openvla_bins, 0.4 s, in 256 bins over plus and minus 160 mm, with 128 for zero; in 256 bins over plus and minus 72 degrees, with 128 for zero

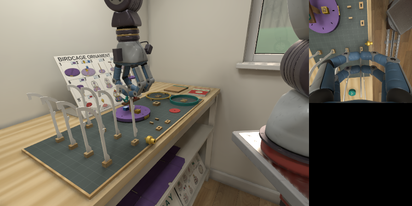R -59 -24 499, 6 93 36, 80 17 -57, 0, tips 18 -7 129, 18 7 129, -18 8 130, -18 -8 130. Base. Camera 1105, -2 -95 -33

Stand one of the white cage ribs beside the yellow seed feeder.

133 77 165 128 177 147 0 128 140 120 128 111 116 128 111 114 128 145 114 128 128 128
